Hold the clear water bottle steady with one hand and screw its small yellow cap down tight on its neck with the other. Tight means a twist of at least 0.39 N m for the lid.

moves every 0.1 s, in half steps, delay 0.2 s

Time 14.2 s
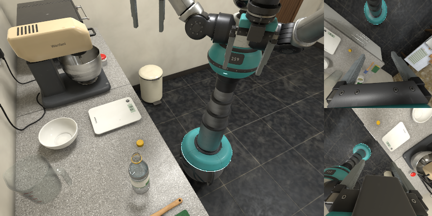C547 R483575415500600501405499532080e485538478 L552584368501600500595499468080e616538379

hold
R499500501
R492504500499502499500
R480508503497506497500
R466514507494510497500
R454522509493514496500
R444532510491516495500
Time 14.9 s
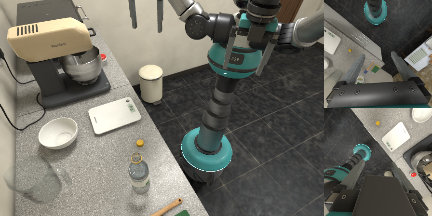C547 R480576416501600499406501535080e483541480 L552584368501600500595499468080e616538379

R437544509493518493500
R431556509493518493500
R428570507493520490500
R432584502494520489500e458582507
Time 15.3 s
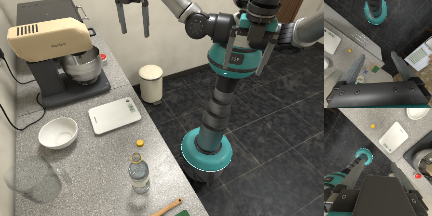C547 R467584418505600493412508546080e476552484 L552584368501600500595499468080e616538379

R438600496498518490500e458590499
R447610486501514490500e461592489
R461618474501512490500e465594478
R476622464503508491500e469598468
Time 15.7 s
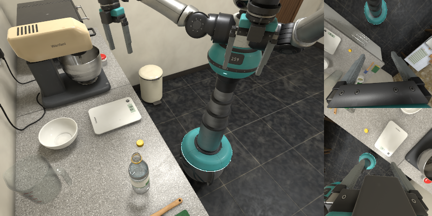C547 R453604417512599488420517557080e467571483 L552584368501600500595499468080e616538379

R490624452505502494500
R504620443507498498500e478586444
R518614434508494500500e488578437
R529602425506490503500e495572427
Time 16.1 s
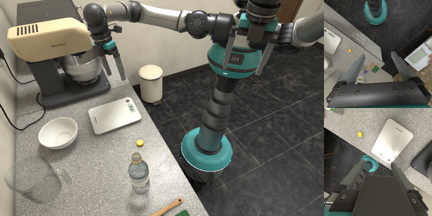C547 R449631409518598490423520561080e461592474 L552584368501600500595499468080e616538379

R536590421506488505500e500560424
R543580422506486508500e506552423
R546564422505484513500e510540425
R547552426502482513500
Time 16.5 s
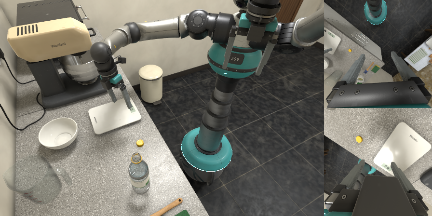C547 R455652392516599497418515555080e461605457 L552584368501600500595499468080e616538379

R543538434500482514500
R541530442499484513500
R535522451500488511500e514508453
R528514461499490510500
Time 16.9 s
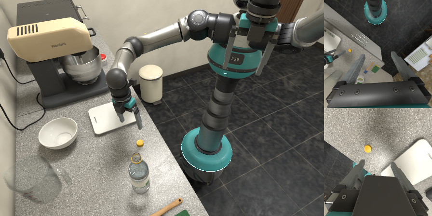C547 R465662377507600500410506544080e465612442 L552584368501600500595499468080e616538379

R519508471499492507500
R512506484499494504500
hold
hold
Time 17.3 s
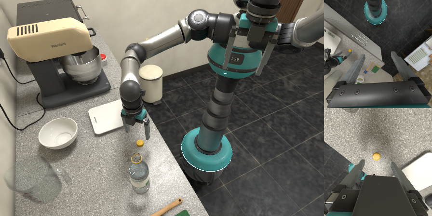C547 R471665369500600500407500538080e467613436 L552584368501600500595499468080e616538379

hold
R501512499500500500476
R501526499
R503542500
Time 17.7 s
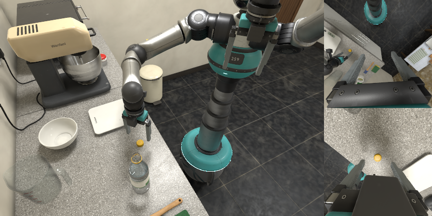C547 R471666369500600500407500537080e467613436 L552584368501600500595499468080e616538379

R501550501
R501548501
R500538500
R500526500
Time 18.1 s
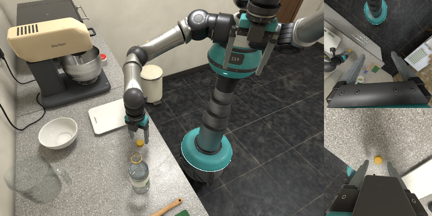C547 R472675369500600500407500537056e468617436 L552584368501600500595499468080e616538379

R500514500
R500506500
hold
hold
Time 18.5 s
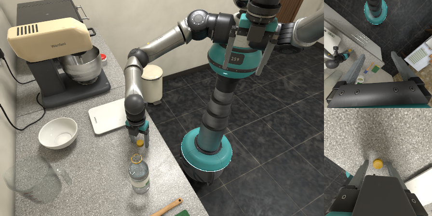C547 R472680369500600500407500537056e469618436 L552584368501600500595499468080e616538379

R500500500500500500460
R500500500500500500460
R500500500500500500460
R500500500500500500460
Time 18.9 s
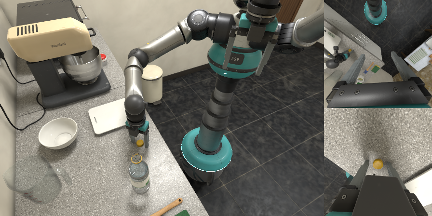C547 R472680369500600500407500537045e469618436 L552584368501600500595499468080e616538379

R500500500500500500465
hold
hold
hold
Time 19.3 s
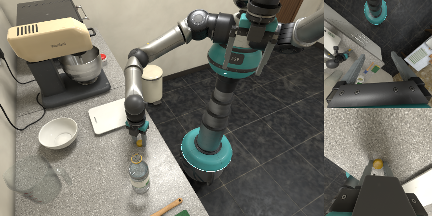C547 R472680369500600500407500537031e469618436 L552584368501600500595499468080e616538379

R501484499 L490514496507498510500
R501462496 L477534489516494521500
R502428489500502500500 L461560477529488536500
R505402483 L442582471541482550500
R509390473501502499500 L434594465550474555500e545602438
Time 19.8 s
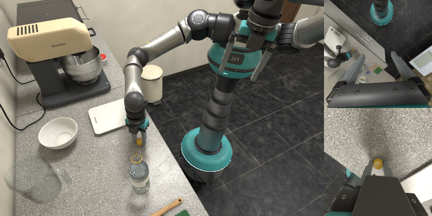C547 R472672368500600500407500538031e468615435 L547591366486598512595517474080e620545373

R512386464501502499500e503438450 L429596461553466555500
R513386457e504414449 L429594458554460551500
R514388450500502500500e512406446 L429590456557456548500
R517394444500504500500e524412443 L431584454555452543500
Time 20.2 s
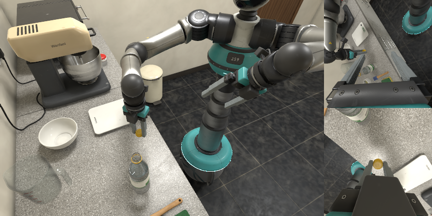C547 R474647361500600500408500539031e468602426 L532612359445574537582556510080e628568361

R516398439e539414438 L431582451555448541500
R518408437500502500500e553428435 L433576451556444536500
R519422436e566442433 L436572451558442532500
R518450440499502501500 L436564451555440527500
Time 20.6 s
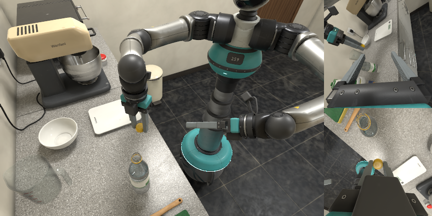C547 R477625348500600500409500541031e477584413 L517629349413537534550561562080e628596358

R514472447 L438560452556436522500
R507494466 L440550452556436519500
R504508481 L446542455553436517500
R498510493 L452532461547438511500
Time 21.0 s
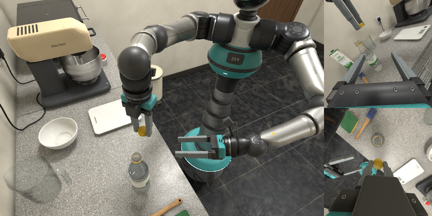C547 R481618337500600500409500542031e490577401 L504642338401514501505533594080e624619363

L461522472540446507500
L472512480528462505500
L484506488517476502500
L493500493508488500500
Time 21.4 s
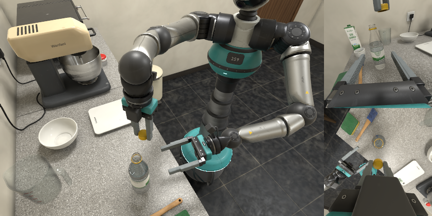C547 R481619336500600500409500542031e491577401 L496647331406513467468504595080e616631369

hold
hold
L499500501
hold
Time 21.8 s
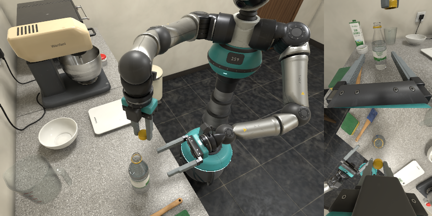C547 R481619336500600500409500542031e490577401 L495648331408514463463500593080e615632370

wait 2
L484500496
L467500494
R500500500 L449502488
L437506479
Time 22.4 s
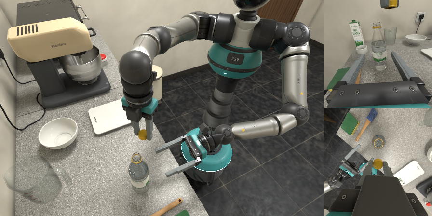C547 R481619336500600500409500542031e490578401 L492648330408514463463500593080e611632370

L434508474
L436508475
L444506478
L457506484
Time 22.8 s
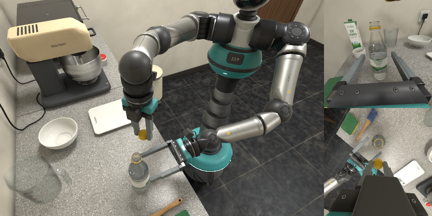C547 R481619336500600500409500542031e490578401 L478649325408514463463500593080e594629373

L473504488
L484502493
L493500496
hold
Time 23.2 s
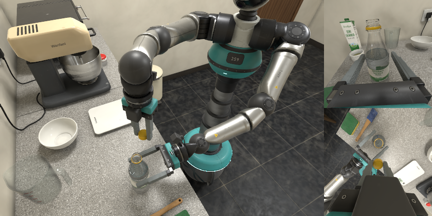C547 R481619336500600500409500542031e490578401 L471650322408514463463500593080e583626376

L500500500
L500502500500500500460
L500502500500500500460
L500500500500500500460
L500500500500500500460
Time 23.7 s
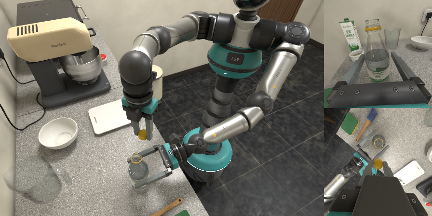C547 R481619336500600500409500542031e490578401 L471650322408514463463500593073e582626377

L500500500500500500490
L500500500500500500490
L500500500500500500490
L500500500500500500490
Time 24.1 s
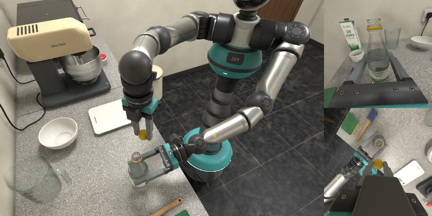C547 R481619336500600500409500542031e490578401 L471650322408514463463500593060e582626377

hold
hold
hold
hold
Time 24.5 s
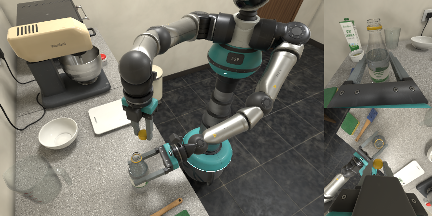C547 R481619336500600500409500542031e490578401 L471650322408514463463500593060e582626377

hold
L502494504
L505488510
L511484524
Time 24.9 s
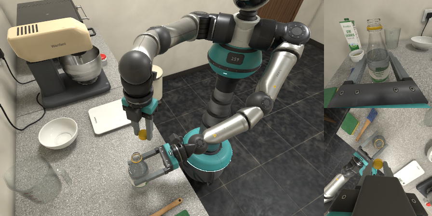C547 R481619336500600500409500542031e490578401 L471650322408514463463500593060e583626376

L515484539
L520492546
L520498543
R500504500 L515506533
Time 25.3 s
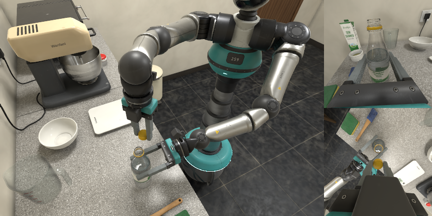C547 R481619336500600500409500542031e490577401 L473648328408515463462500593060e591629374

R500508500 L509510525
R500514500 L503508514
R501518501 L503506506
R501516501
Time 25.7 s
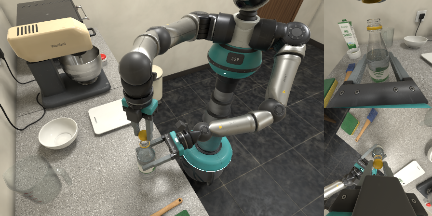C547 R481620336500600500409500542031e490578401 L476650335408514463463500593060e596633375

R500508500 L501502501
R500504500
hold
hold
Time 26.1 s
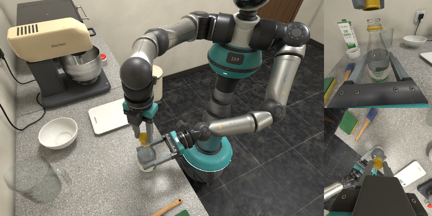C547 R481623336500600500409500542031e489580401 L477650335408514463463500593060e596634375

hold
hold
hold
hold
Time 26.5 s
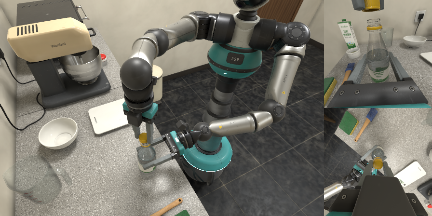C547 R481623336500600500409500542031e489580401 L477650335408514463463500593060e596634375

R503502503
R504506507
R503510506
R501512501
R501512499
R500512500
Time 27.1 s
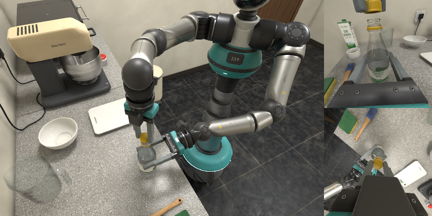C547 R481625337500600500409500542031e487581403 L476650335408514463463500593060e596634375

R499512501
R499512501
R500510500
hold
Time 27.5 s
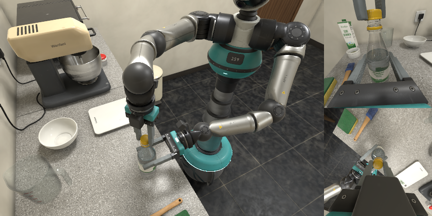C547 R481627337500600500409500542031e486583403 L477650335408514463463500593060e596634375

R500502500501500499500
hold
hold
hold
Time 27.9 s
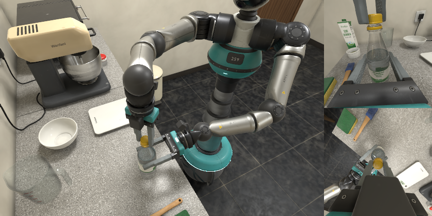C547 R481628337500600500409500542031e486583403 L476650335408514463463500593060e596634375

R501502501500524500500
R500504500501552499500
R500504500501578499500
R500504500503596500500
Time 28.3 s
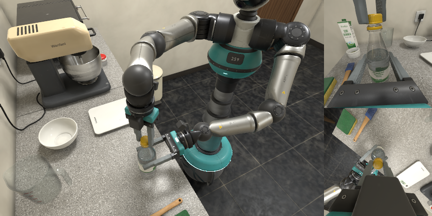C547 R482628337500600499415500552031e486583403 L477650335408514463463500593060e596634375

R500504500503602500500
R500502500501604499500
R499502501501604499500
R501502501501604499500
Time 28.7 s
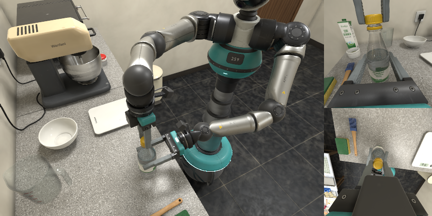C547 R481628337500600500468500595031e486583403 L477650335408514463463499593060e596634375

R501502501501604499500
R500502500501606499500
R500502500503604497500
R500502500503604497500
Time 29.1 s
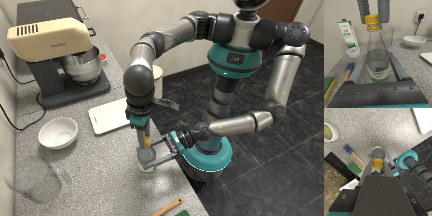C547 R481628337499600499544501590031e486584403 L477650335408514463463499593060e596633375

R500502500501604499500
R501502501501604499500
R500502500501604499500
R500502500501606499500
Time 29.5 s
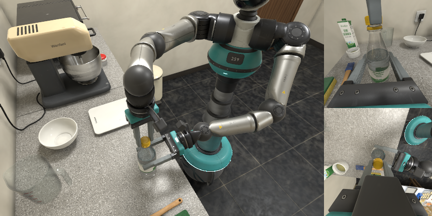C547 R481628337499600500594501534031e486584403 L476650335408514463463499593060e596633375

R500502500500604497500
R500502500500604497500
R500502500501604499500
R500502500501604499500 L501502501
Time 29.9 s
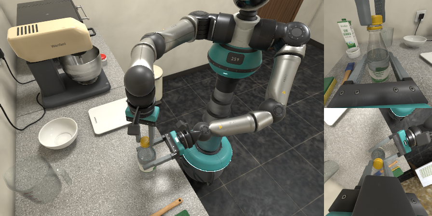C547 R481629337499600500591501458031e486585403 L476650335408514463463500593060e595633375

R500502500500604497500
R500502500500604497500
R500502500501598499500
R501502499501590499500
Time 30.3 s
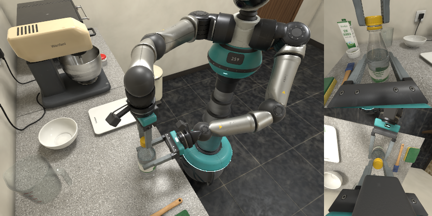C547 R481629338499600500535500407031e486585403 L476650335408514463463500593060e595633375

R499502499500578500500
R499502499499564499500
R499502499499552499500
R499502499500540500500
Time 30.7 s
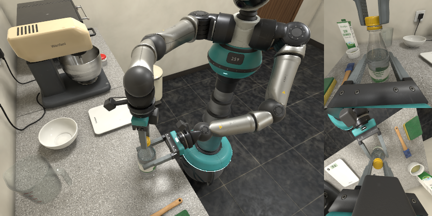C547 R482629337500600501475500403031e486585403 L476650335408514464464500593060e596633375

R499502499500526500500
R499502499500516500500
hold
R499502499500510500500
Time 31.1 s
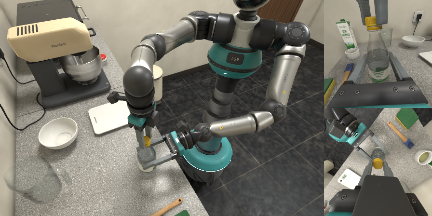C547 R482629337500600500455500411031e486585403 L476650335407514465465500594060e596633374

R500502500500510500500
R500502500500510500500
hold
hold
